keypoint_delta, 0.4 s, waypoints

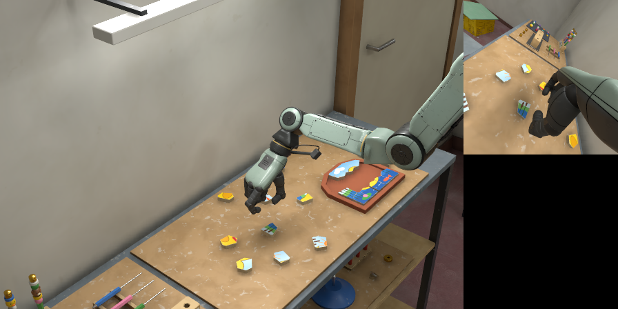R 69 1139 1481, 0 100 0, -78 0 -63, 27, tips 22 25 128, 22 88 130, 8 52 89, -13 48 79. Base. Camera 1227, -1 54 84, 100 2 0

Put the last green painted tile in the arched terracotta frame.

R501536501495499496503499502t500500500m500500500r500500500
